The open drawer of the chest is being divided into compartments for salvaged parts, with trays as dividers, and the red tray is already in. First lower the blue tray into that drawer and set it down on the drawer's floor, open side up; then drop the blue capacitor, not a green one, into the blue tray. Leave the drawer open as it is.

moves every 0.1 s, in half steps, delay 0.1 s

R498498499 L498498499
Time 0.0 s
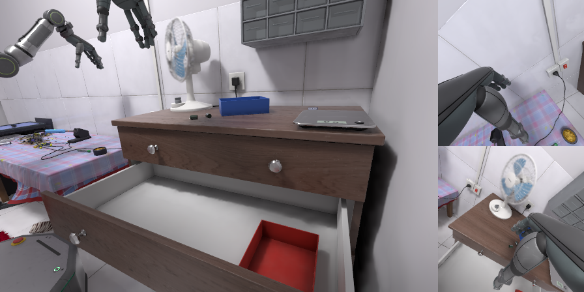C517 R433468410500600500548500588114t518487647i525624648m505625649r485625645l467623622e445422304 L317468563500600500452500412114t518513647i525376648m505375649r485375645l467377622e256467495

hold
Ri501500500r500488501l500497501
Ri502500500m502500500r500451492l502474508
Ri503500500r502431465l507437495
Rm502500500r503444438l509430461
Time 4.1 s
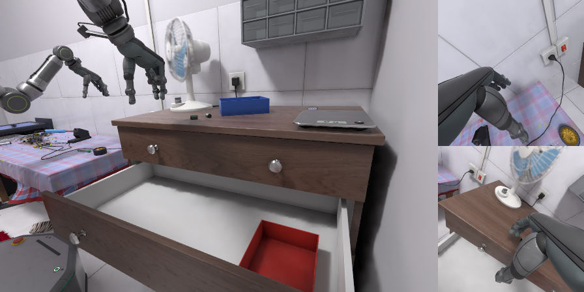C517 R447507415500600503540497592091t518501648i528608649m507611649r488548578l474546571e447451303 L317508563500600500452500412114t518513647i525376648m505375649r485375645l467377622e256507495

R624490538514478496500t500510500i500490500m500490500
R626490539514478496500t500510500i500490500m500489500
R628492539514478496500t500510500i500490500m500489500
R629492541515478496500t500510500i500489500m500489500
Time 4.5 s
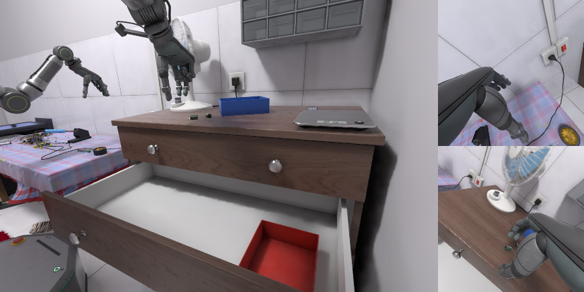C517 R469506422500599510527490596065t518513648i528595649m507597649r488548578l474546571e449453307 L317508563500600500452500412114t518513647i525376648m505375649r485375645l467377622e256507495

R626492539515478494500t500510500i500495500m500490500
R626492539513478495500t500508500i500496500m500495500
R624490538513478495500t500503500m500496500
R617492537512480497500t500499500m500499500
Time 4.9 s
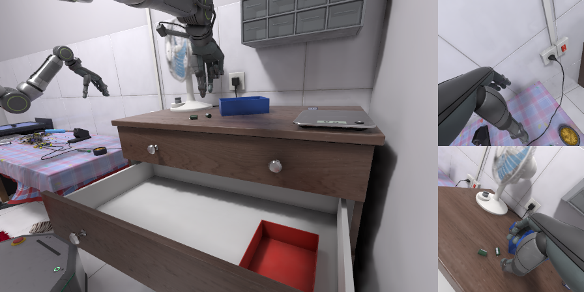C517 R492505429500598518513482597046t518523648i528587649m507588649r488548578l474546571e451463319 L317508563500600500452500412114t518513647i525376648m505375649r485375645l467377622e256507495

R611492535511480495500t500505499i500496499m500496499r500500499l501500499
R599492532509482496500t500501500i500499500m500499500r500499500l501500500
R588492529509484496500t500501500i500501500r500500501
R577494525507486496500m500501500r500500501
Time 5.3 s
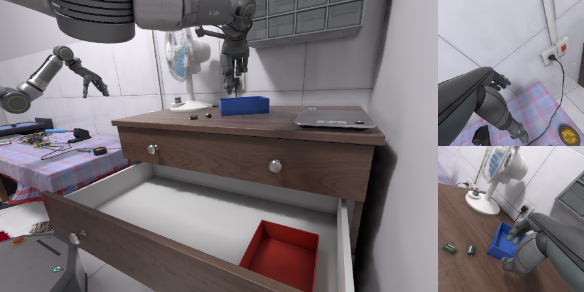C517 R511504435499597525502475597043t518525648i528586649m507586649r488548578l475546571e455468338 L317508563500600500452500412114t518513647i525376648m505375649r485375645l467377622e256507495

R566494522505490497500
R550494516503492497500
R527496509
hold
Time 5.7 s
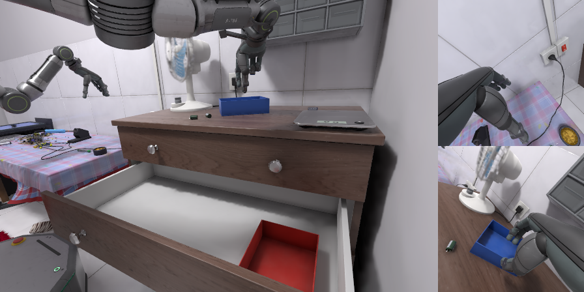C517 R521504439498596528496472596044t518525648i528587649m507586649r488548579l475546571e457466353 L317508563500600500452500412114t518513647i525376648m505375649r485375645l467377622e256507495

hold
hold
hold
hold
hold
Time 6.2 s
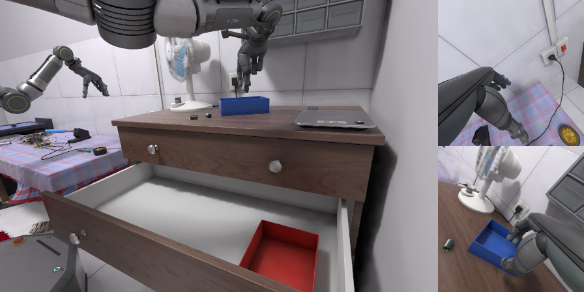C517 R521504439498596527496473596044t518525648i528587649m507586649r488548579l475546571e457466354 L317508563500600500452500412114t518513647i525376648m505375649r485375645l467377622e256507495

R495494497
hold
R495494497
hold
R496496499
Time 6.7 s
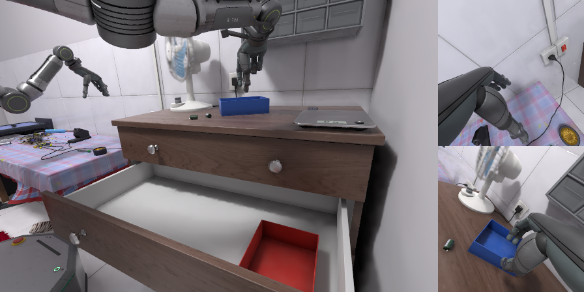C517 R521503439498596527496473596044t518525648i528587649m507586649r488548579l475546571e457466353 L317508563500600500452500412114t518513647i525376648m505375649r485375645l467377622e256507495

hold
Rt500501500i500499500
R496504501500500494500t500504500i500496500m500497500
R495514503501500487500t500505500i500495500m500496500
R494532508501500481500t500505500i500495500m500496500
R494548508503500479500t500504500i500495500m500496500
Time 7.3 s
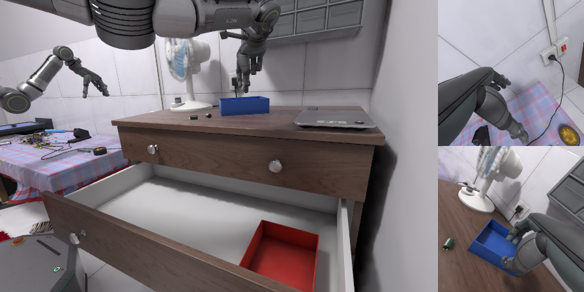C517 R521505439503596527495473596036t518529648i528583649m507583649r488548579l475546571e456468351 L317508563500600500452500412114t518513647i525376648m505375649r485375645l467377622e256507495

R496560507501500481500t500504500i500496500m500496500
R497562503t500501500i500499500m501500500
R498558501501500496500t500508498i500496499m500497499r500500498l500501498
R498550499t499501500i500499500m500499500r499500500l500501500
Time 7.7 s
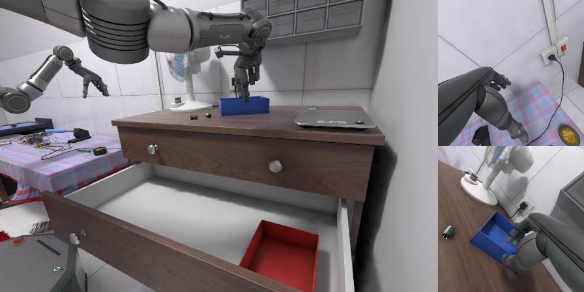C517 R521516440512595528492473596029t518533648i528578649m508580649r488548579l475546571e454475350 L317508563500600500452500412114t518513647i525376648m505375649r485375645l467377622e256507495

R498532499t500503500i500498500r500500499
R496516499t500497501i500501501m500501501r500500501l500500501
Ri500501500m500499500
Rt500498500m500499500
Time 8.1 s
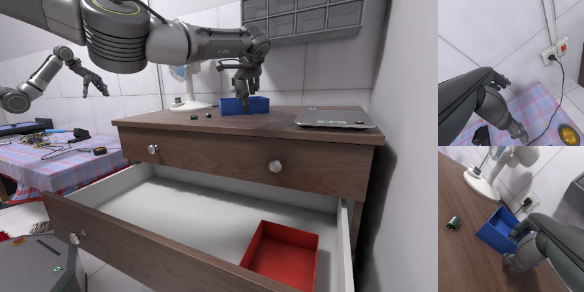C517 R521522440512595528492473596025t518535648i528577649m507579649r488548578l475547571e453477351 L317508563500600500452500412114t518513647i525376648m505375649r485375645l467377622e256507495

hold
Rt500501500i500499500
Rt500504500i500496500m500497500
Rt500505500i500495500m500496500
Rt500504500i500495500m500496500
Rt500504500i500495500m500496500
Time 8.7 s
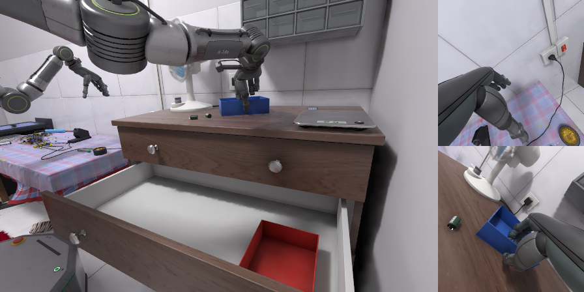C517 R521522440512595528492473596018t518538648i528573649m507575649r488548579l474547571e453477351 L317508563500600500452500412114t518513647i525376648m505375649r485375645l467377622e256507495

Rt500504500i500495500m500496500
Rt500504500i500495500m500496500
Rt500504500i500495500m500495500
R498496499t500504500i500495500m500495500
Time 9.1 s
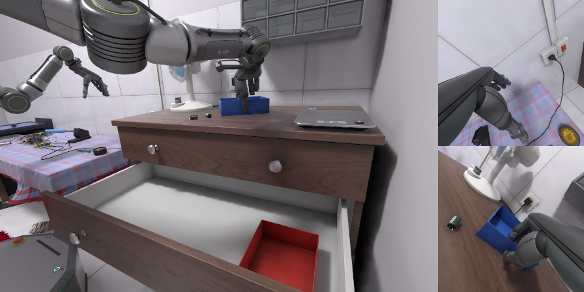C517 R521522440512595528492473596008t518543648i528567649m507570649r488548579l474547571e453477351 L317508563500600500452500412114t518513647i525376648m505375649r485375645l467377622e256507495

Rt500504500i500495500m500495500
Rt499504500i500496500m500495500
Rt499499500i500499500m500495500
Rt500506498i499496498m500498499r500500499l500500499
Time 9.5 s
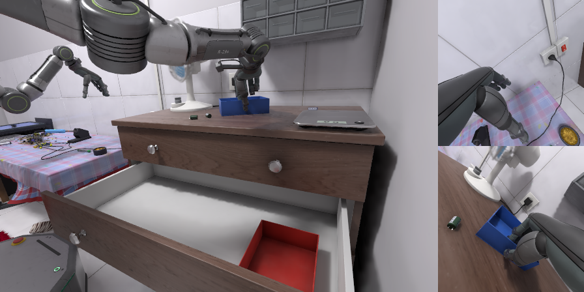C517 R521522440512595528492473596001t518545649i529563650m507563650r488548579l474547571e453477351 L317508563500600500452500412114t518513647i525376648m505375649r485375645l467377622e256507495

Rt502515495i498492497m500496497r500500497l500500497
Rt503523491i497489496m499493495r500500496l501500497
Rr500500496l501501497
Rt502521492i497488495m499491495r500500497l501501497
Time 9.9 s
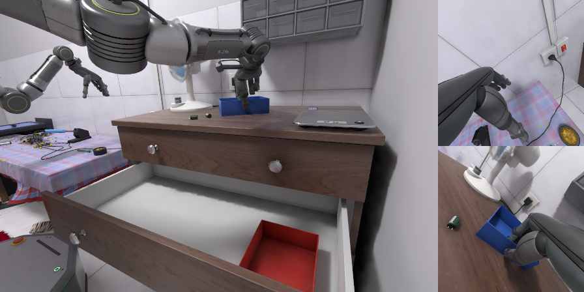C517 R521522440512595528492473596000t518548647i528562650m507563649r488548575l475547567e453477351 L317508563500600500452500412114t518513647i525376648m505375649r485375645l467377622e256507495

R496478499r500500497l501501497
R498454499r500501497l500501497
R498436499r500501497l500500497
R498434499r500501497l500500497
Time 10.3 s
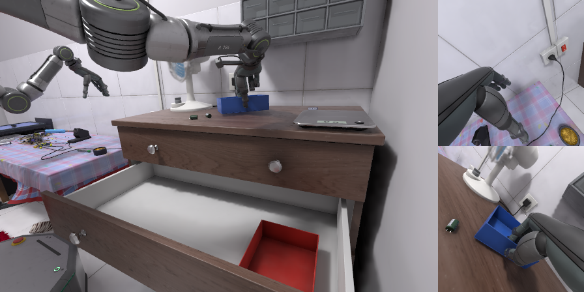C517 R521516440512595528492473596000t518547648i529561649m507563649r488548571l475549564e454474350 L317508563500600500452500412114t518513647i525376648m505375649r485375645l467377622e256507495

R496452499
R498472499r500501498l500501498
hold
Rt503521492r499501498l500501499
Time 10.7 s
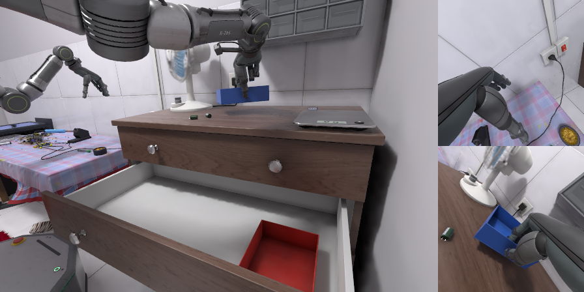C517 R521511440512595528492473596000t518547648i529561649m507563649r489550568l474549561e455472349 L317508563500600500452500412114t518513647i525376648m505375649r485375645l467377622e256507495

hold
Rr499502499
R486496487502494499500
R469496469502486499500
R448496443502476499500
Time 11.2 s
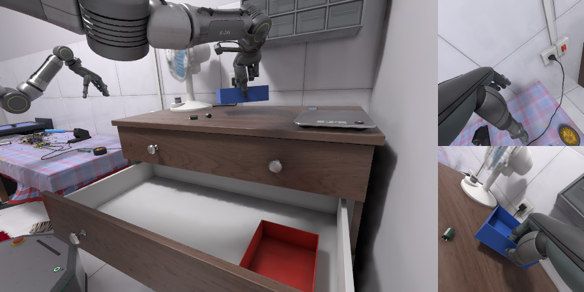C517 R519511438511595529489472595000t518547648i529561649m507563649r488551567l474550560e455472346 L317508563500600500452500412114t518513647i525376648m505375649r485375645l467377622e256507495

R430494423500468500500
R418496410501462502500
R413496403501460504500
R410498400501458504500
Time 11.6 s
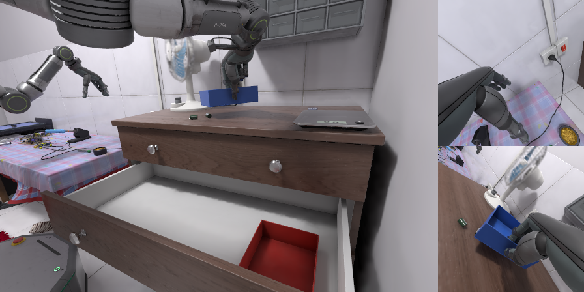C517 R506510424505595531469472591000t518547648i529561649m507563649r488551567l474550560e453468329 L317508563500600500452500412114t518513647i525376648m505375649r485375645l467377622e256507495

R408498400501456504500
R408496400501456504500
R408496400501456504500
R410496400501456504500
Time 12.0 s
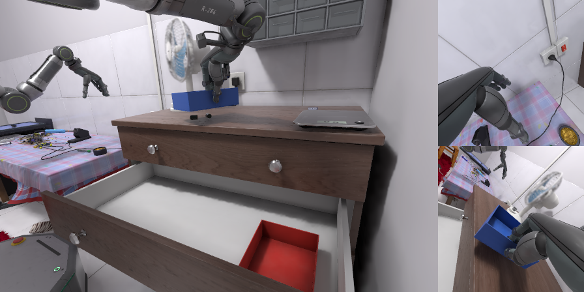C517 R490510407497595531447472580000t518547648i529561649m507564649r488551567l474550560e450460313 L317508563500600500452500412114t518513647i525376648m505375649r485375645l467377622e256507495

R407496398501456504500
R408500400501456504500
R408504400501456504500
R414526407501460504500
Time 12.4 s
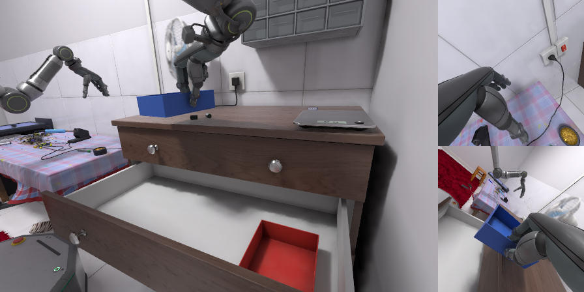C517 R474511390488595530429471564000t518547648i529561649m507564649r488551567l474550560e447448301 L317508563500600500452500412114t518513647i525376648m505375649r485375645l467377622e256507495

R422552417499464504500
R442584437499472502500
R462608458499480502500
R480624478
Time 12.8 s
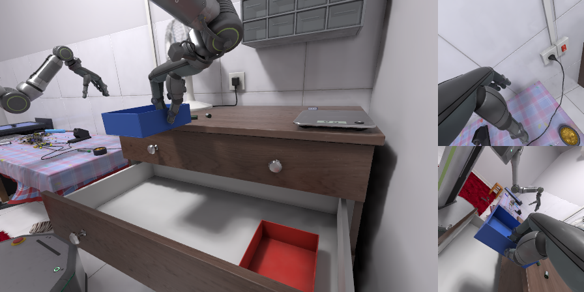C517 R463524377482595527419470550000t518547648i529561649m507564649r488551567l474550560e442455297 L317508563500600500452500412114t518513647i525376648m505375649r485375645l467377622e256507495

R490630492
R493632498t504521492
R496630499
R496632499
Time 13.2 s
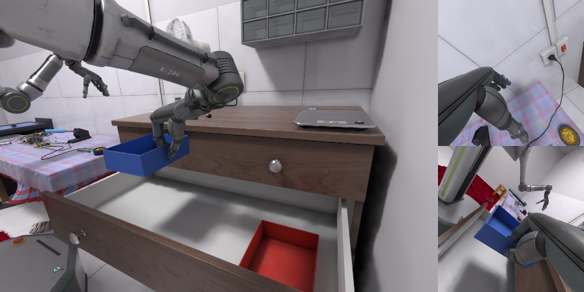C517 R462547376480594527418469548000t518547648i529561649m507564649r488551567l474550560e437478303 L317508563500600500452500412114t518513647i525376648m505375649r485375645l467377622e256507495

R498632501
R498632501
R498630501499500498500
R498620499
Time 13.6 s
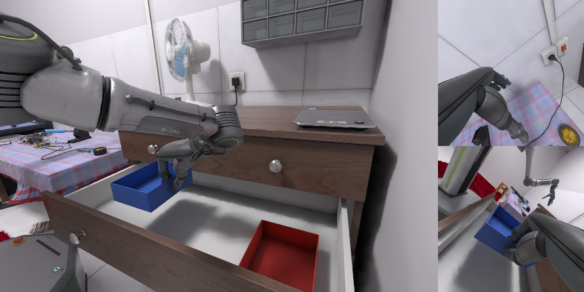C517 R462571376480594527418469548000t518547648i529561649m507564649r488551567l474550560e432495315 L317508563500600500452500412114t518513647i525376648m505375649r485375645l467377622e256507495

R498606499
R498586501
R498568501
R498542501
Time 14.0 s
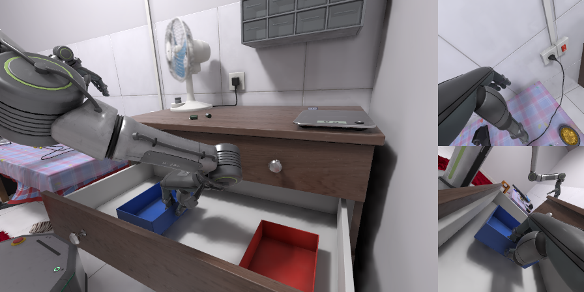C517 R462589377480594527418469548000t518547648i529561649m507564649r488551567l474550560e431503329 L317508563500600500452500412114t518513647i525376648m505375649r485375645l467377622e256507495

R498520499
hold
Rt504521492i496488495
hold
hold
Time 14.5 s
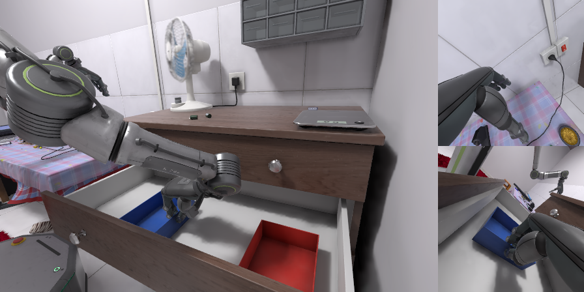C517 R462591376481594527418470548000t518548648i529562649m507564649r488551567l474550560e431504331 L317508563500600500452500412114t518513647i525376648m505375649r485375645l467377622e256507495

R500500500
R498504499
R498508501
R498510501
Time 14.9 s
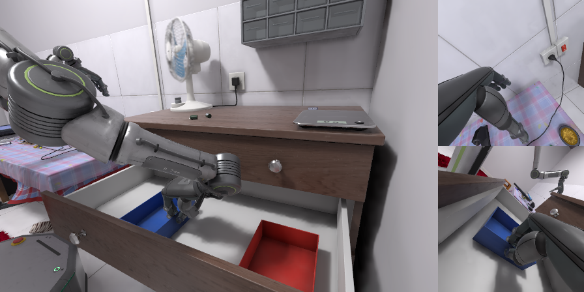C517 R462592376481594527418470549000t518548648i528562649m507564649r488551567l474550560e431505333 L317508563500600500452500412114t518513647i525376648m505375649r485375645l467377622e256507495

R498512501
R498512499
R498510499
R498510499
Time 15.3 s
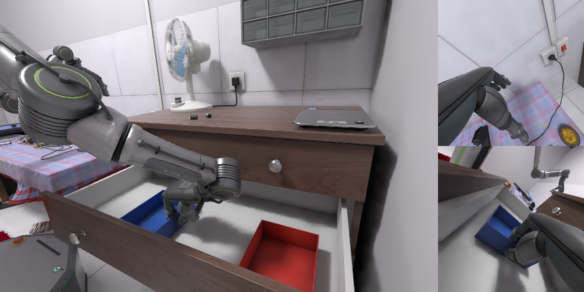C517 R462595376481594527418469549000t519548648i528562649m507564649r488551567l474550560e431505337 L317508563500600500452500412114t518513647i525376648m505375649r485375645l467377622e256507495

R498510499
R498496499
hold
hold
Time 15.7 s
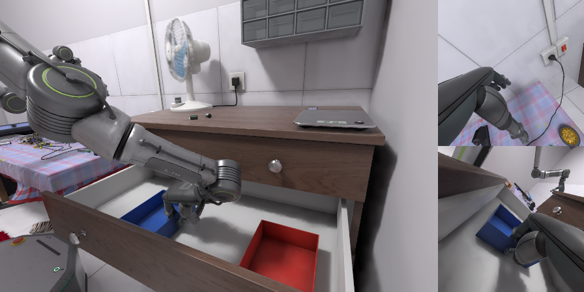C517 R462595376481594527418470548000t519548647i528562650m507564649r488551567l474550560e432505337 L317508563500600500452500412114t518513647i525376648m505375649r485375645l467377622e256507495

hold
hold
hold
Rt502512496i498492497m500494497
R498494501t500502500i500499500m500499500
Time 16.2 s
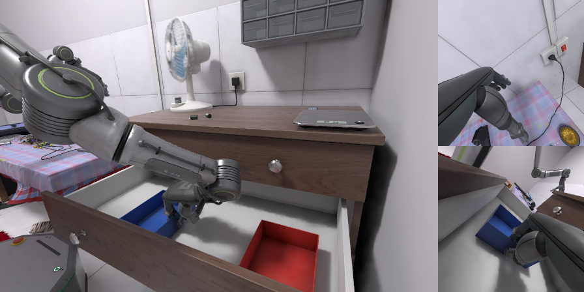C517 R462595376481594527418470549000t519548648i529562650m507564649r488551567l474550560e432505337 L317508563500600500452500412114t518513647i525376648m505375649r485375645l467377622e256507495

Rt500499500i500501500m500501500
R498494501
R498494499t500500499i500501499m500501499
R498490499t500499500
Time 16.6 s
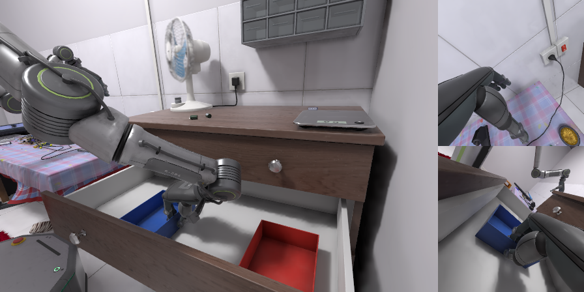C517 R462595376481594527418470549001t518546648i529564650m507566649r488551567l474550560e431505336 L317508563500600500452500412114t518513647i525376648m505375649r485375645l467377622e256507495

R498476499t500496500i500504500m500504500
R498456501t500492500i499510500m500507500r500500503l500499502
R498434501t500489500i499512500m500510500r500499505l501498506
R498418499t500489500i500511500m500511500r501496506l501498504
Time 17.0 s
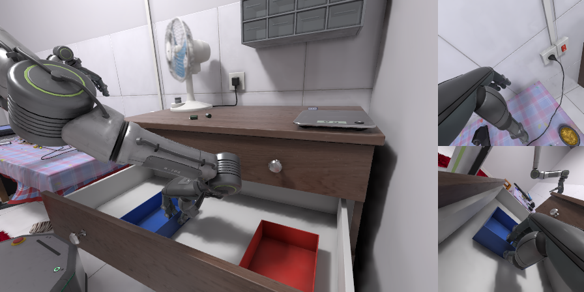C517 R462589376481595526418470549018t518538648i528573649m507573649r488551570l474548563e431503328 L317508563500600500452500412114t518513647i525376648m505375649r485375645l467377622e256507495

R505402495t500489500i500510500m500511500r500498506l501497504
R512392491t500490500i500510500m500510500r500501504l501498504
R519392487t500494500m500506500r500501504
R521402486
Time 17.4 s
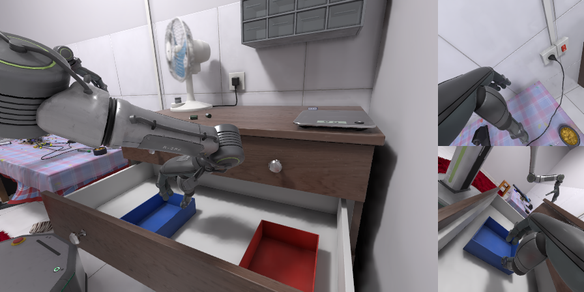C517 R464571375481595526418471549043t518526648i528586649m507586649r488549576l475546569e433494315 L317508563500600500452500412114t518513647i525376648m505375649r485375645l467377622e256507495

R520422489l500501502
R516442492r500499501
R509466496r500499501
hold
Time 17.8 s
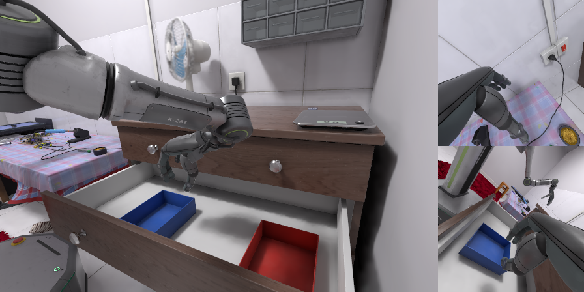C517 R467560374481595527418470549044t518525648i528587649m507587649r488548578l474546571e436487311 L317508563500600500452500412114t518513647i525376648m505375649r485375645l467377622e256507495

hold
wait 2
Rt499496501i499505501m500495498
R498496499t500485502i497517502m499480485
Rt500477502i495527501m499467461
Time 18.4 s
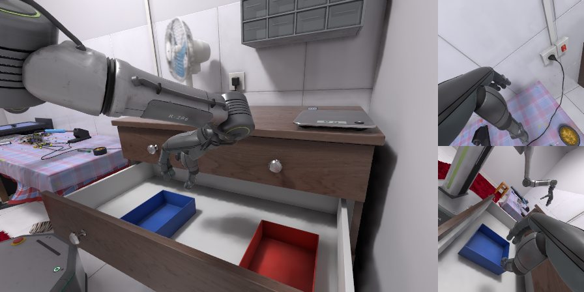C517 R467560374481594527418470549047t518522648i527591650m507583647r488548578l474546571e436487311 L317508563500600500452500412114t518513647i525376648m505375649r485375645l467377622e256507495

Rt500470498i492529497m500474452
Rt500477497i493519496m501489461
Rm501497484
Rm501500493
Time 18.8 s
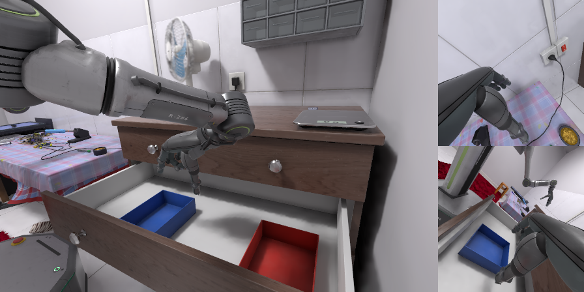C517 R467560373481594527418470549081t518489647i519623648m507552593r488548578l474546571e436487311 L317508563500600500452500412114t518513647i525376648m505375649r485375645l467377622e256507495

hold
hold
hold
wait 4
L498502499
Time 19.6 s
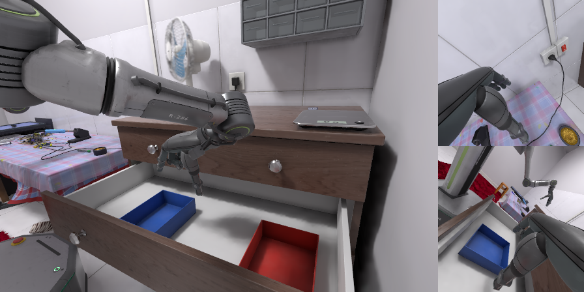C517 R467560373481594527418470549084t518487647i518625648m508552589r488548578l474546571e436487311 L317508563500600500452500412114t518513647i525376648m505375649r485375645l467377622e256507495

Re504506501 L498508499e504510499
Re505508495 L498518499e504518501
Re506510490 L498526501e502526501
R498494501e509512487 L498530501e502532501
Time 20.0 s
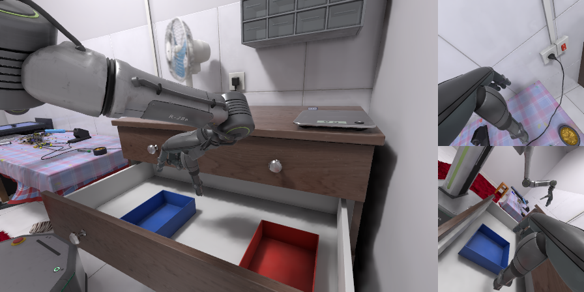C517 R467560373481594527418470549084t518487647i518625648m508552589r488548578l474546571e436488309 L317511563500600500452500412114t518513647i525376648m505375649r485375645l467377622e256510495

Re509512485 L498536499e502538501
Re510514485 L498542499e502544501
Re510514483 L498546499e502548501
Re510514485 L498548501e502550501
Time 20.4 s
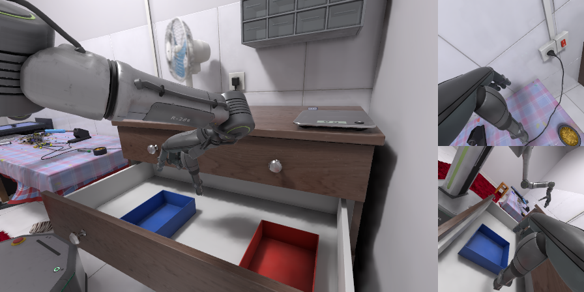C517 R467560373481595526418470549084t518487647i518625648m508552589r488548578l474546571e438490306 L317518563500600500452500412114t518513647i525376648m505375649r485375645l467377622e256517495

Re510514485 L498548499e502550501
Re511512487 L498548499e502550501
Re511512487 L498546499e502548501
R498498499e510512489 L498544501e502546501
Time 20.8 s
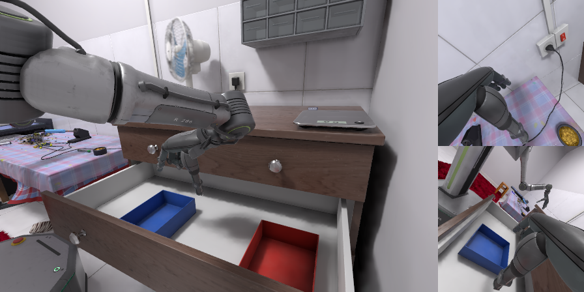C517 R467559374481595527418470549084t518487647i518625648m508552589r488548578l474546571e440491302 L317527563500600500452500412114t518513647i525376648m505375649r485375645l467377622e256526495

Re508510492 L498538501e502540501
Re507510496 L498534501e502534499
Re508508498 L498526499e502528499
L498520499e502522499
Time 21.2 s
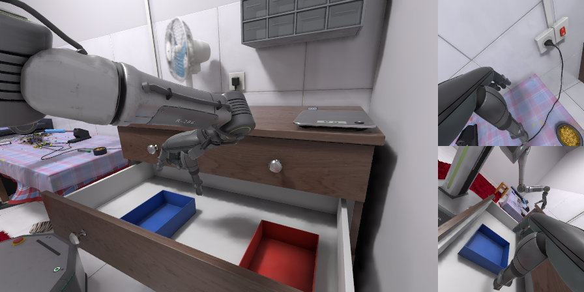C517 R467560373481595527418470549084t518487647i518625648m508552589r488548578l474546571e441492300 L317533563500600500452500412114t518513647i525376648m505375649r485375645l467377622e256532495

R498500499 L498512499
hold
hold
hold
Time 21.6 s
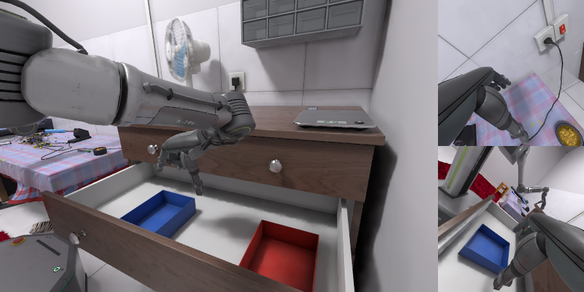C517 R467560373481594527418470549084t518487647i518625648m508552589r488548578l474546571e441492300 L317535563500600500452500412114t518513647i525376648m505375649r485375645l467377622e256534495

hold
hold
hold
hold
R498496501
hold
hold
hold
hold
hold
hold
hold
hold
hold
hold
hold
R498498499
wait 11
R507476494t500508501i500492501
R520454489t500511501i500488501
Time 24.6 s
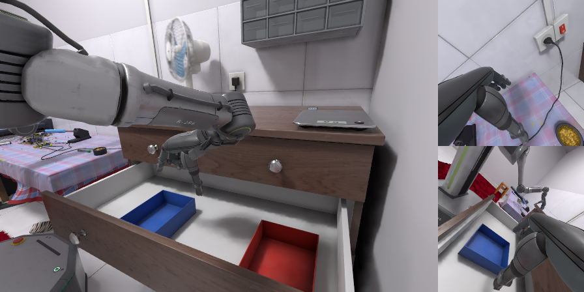C517 R468559373481594527418469549080t518489647i518622648m508552589r488548578l474546571e441491300 L317535563500600500452500412114t518513647i525376648m505375649r485375645l467377622e256534495

R534424481t500513501i500488501
R541404475t500511500i500490500
R549388473t500510500i500490500
R552382470t500510500i500490500
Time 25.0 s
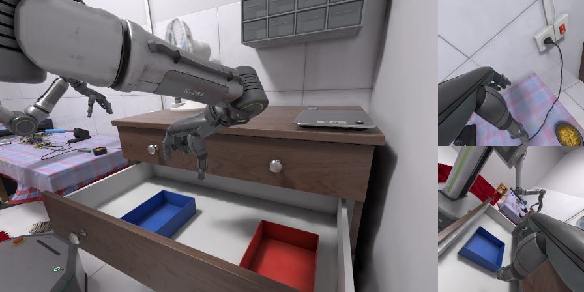C517 R475544369481594527418470549056t518505648i518605649m508552589r488548578l474546571e445478300 L317535563500600500452500412114t518513647i525376648m505375649r485375645l467377622e256534495

R554382471t500511500i500490500
R557384475499504498500t500511500i500489500
R567392489498512494500t500510500i500489500
R576406505497520490500t500510500i500489500
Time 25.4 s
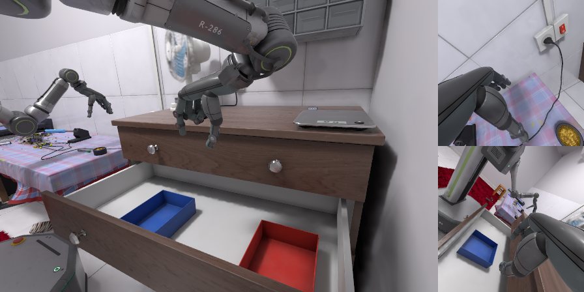C517 R486524365483595527419471551035t518519648i518591649m508552589r488548578l474546571e448464302 L317535563500600500452500412114t518513647i525376648m505375649r485375645l467377622e256534495

R579432525496530485500t500509500i500496500
R577460540497536480500t500503500i500496500
R573482549496540478500t500503500
R570494554496540478500i500497500m500500499
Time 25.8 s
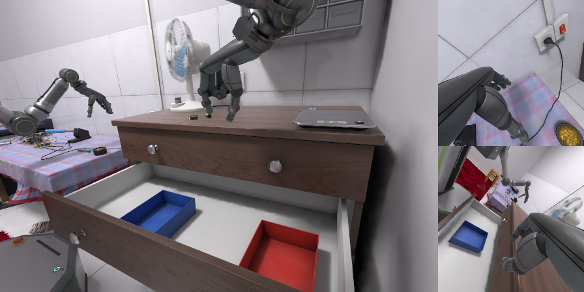C517 R500515371497596527428480566025t518526648i518585649m508552589r488548578l474546571e450459306 L317535563500600500452500412114t518513647i525376648m505375649r485375645l467377622e256534495

R569496556496542478500t501510498i501491498m500500497r500500498l500500498
R569498558498542476500t500501500i500499500m499500500r500500501l501500500
R569498558498542476500r500500501
R569500558498542476500i499504501l500500501
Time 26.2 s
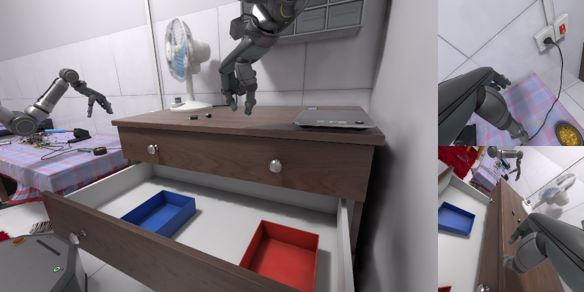C517 R514515381516596522445490583020t518529648i519582649m507552588r488548579l475546570e452460308 L317535563500600500452500412114t518513647i525376648m505375649r485375645l467377622e256534495

R569500558498542476500
R570500560498542476500
R570498560498542476500
R570500562498542476500
